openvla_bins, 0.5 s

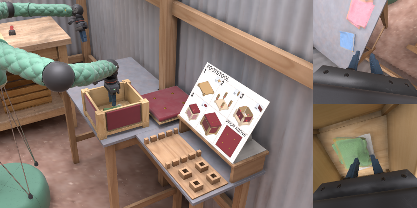R -238 -12 1906, 0 86 52, -45 -46 77, 34. L -509 -451 2474, 21 96 16, -59 -1 81, 30. Base. Camera 1103, 1 -85 -53

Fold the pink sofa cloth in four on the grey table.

132 82 97 129 128 129 80 128 128 128 128 128 128 69 128 128 128
